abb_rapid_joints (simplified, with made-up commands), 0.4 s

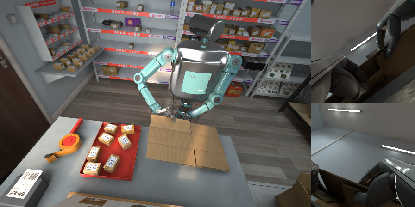R joints 6 47 -49 98 39 50 -6, 422 -153 66, 77 59 -24, 19 15 97, 8, tips 15 33 124, 20 56 125, 5 57 125. L joints 23 -5 -87 45 70 93 -45, 408 -57 2, 98 -18 -4, -4 0 -100, 0, tips 16 -49 121, 21 -64 125, 4 -64 124. Torso joints 358. Base. Camera 1109 -249 797, -75 -4 -66, -11 99 6
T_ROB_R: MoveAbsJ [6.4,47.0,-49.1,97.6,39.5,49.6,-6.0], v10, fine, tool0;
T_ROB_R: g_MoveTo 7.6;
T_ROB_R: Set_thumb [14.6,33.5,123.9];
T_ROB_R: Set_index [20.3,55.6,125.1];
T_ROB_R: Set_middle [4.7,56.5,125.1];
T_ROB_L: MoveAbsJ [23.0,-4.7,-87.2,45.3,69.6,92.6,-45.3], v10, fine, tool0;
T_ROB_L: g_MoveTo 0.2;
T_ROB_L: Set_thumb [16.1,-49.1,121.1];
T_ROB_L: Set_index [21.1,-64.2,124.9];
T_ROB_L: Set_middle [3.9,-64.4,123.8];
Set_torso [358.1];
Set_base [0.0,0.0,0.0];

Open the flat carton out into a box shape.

T_ROB_R: MoveAbsJ [6.7,48.6,-49.7,93.1,38.1,54.3,-1.8], v80, fine, tool0;
T_ROB_R: g_MoveTo 13.6;
T_ROB_R: Set_thumb [14.9,30.3,123.8];
T_ROB_R: Set_index [20.6,59.3,125.2];
T_ROB_R: Set_middle [4.7,60.2,125.0];
T_ROB_L: MoveAbsJ [23.1,-4.4,-87.0,46.1,69.8,91.7,-45.8], v10, fine, tool0;
T_ROB_L: g_MoveTo 0.0;
T_ROB_L: Set_thumb [18.3,-63.6,113.3];
T_ROB_L: Set_index [20.0,-48.0,118.9];
T_ROB_L: Set_middle [4.1,-59.5,122.1];
